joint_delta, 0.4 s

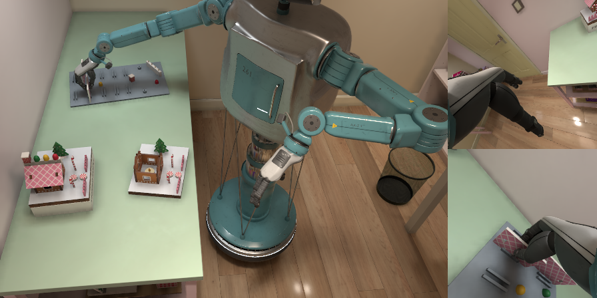R joints 5 57 5 52 65 -37 -8, 377 -710 54, 0 0 -100, 86 -51 0, 1, tips 15 38 124, 22 54 125, 5 54 126. L joints 118 78 -114 137 60 -68 66, 412 294 313, 0 0 -100, -100 0 0, 96, tips 15 12 123, 21 -106 124, 4 -106 125. Torso joints 378. Base. Camera 995 622 1162, -52 -44 -73, -69 72 6

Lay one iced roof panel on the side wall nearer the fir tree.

R458527522555493479549499t501512496i499493498m500495498 B500500500
